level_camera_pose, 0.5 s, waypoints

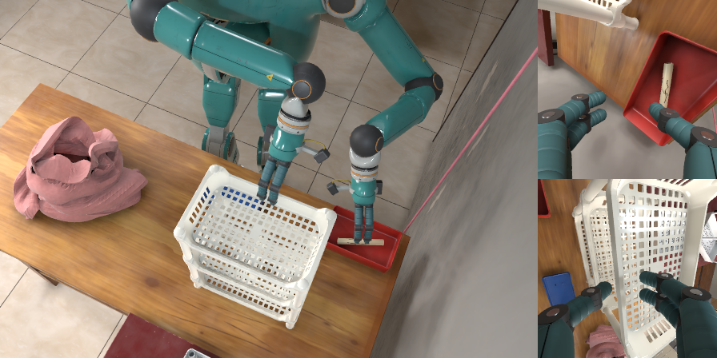R 32 878 441, -21 86 -47, -35 -52 -78, 32, tips 0 -27 145, 12 22 147, -12 22 146. L 252 1095 449, 6 83 -55, 8 54 83, 50, tips 0 34 145, 12 -33 147, -12 -33 147. Base. Camera 1222, 2 88 47, 100 -3 0
R508719360479586453465448422032t500500500i500500500m500500500 L563774362506583445508554583050t500500500i500500500m500500500 B500500500

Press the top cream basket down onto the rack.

R505711353479586453465449421034t500501500i500502500m500503500
